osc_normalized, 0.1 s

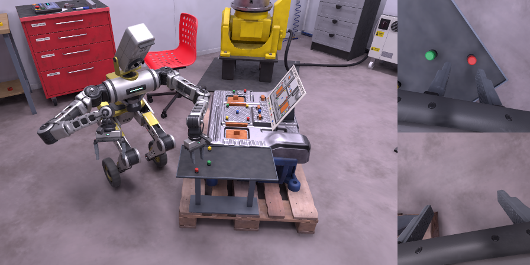R 388 -283 613, 39 -23 -89, -50 -87 0, 110. L 580 81 550, 13 0 -99, 1 -100 0, 43. Base. Camera 1522 -571 1505, -67 47 -57, 58 82 -1

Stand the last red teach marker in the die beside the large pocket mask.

[0.000, 0.000, 0.000, 0.000, 0.000, 0.000, -1.00, 0.009, -0.015, 0.005, 0.000, 0.000, 0.000, 0.22, 0.000, 0.000, 0.000]
